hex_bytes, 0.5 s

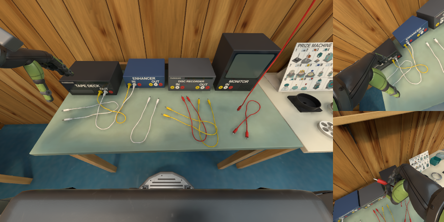R 284 -48 365, -47 74 48, 71 0 71, 0, tips 17 37 107, 19 52 108, 6 45 63, -10 43 56, -22 42 51. L -341 249 286, 0 100 0, 0 0 -100, 96, tips 15 12 123, 21 -106 124, 4 -106 125, -13 -107 122, -28 -104 102. Base. Head 0 54. Camera 1326, 0 81 59, 100 0 0

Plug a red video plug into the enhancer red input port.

800800800800800800FEB800800800800800800800800800800800800800800800800800800800800800000800800800800800800800800800800800800800800800800800800800800
